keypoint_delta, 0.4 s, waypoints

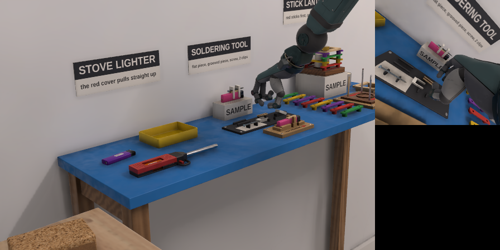R 202 360 1320, -10 100 -1, -59 -5 81, 8, tips 18 30 106, 18 63 107, 7 43 74. Base. Camera 391, -1 29 96, 100 4 0

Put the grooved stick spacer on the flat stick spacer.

R499506503497501504502501496i500500500m500501500 B500500500
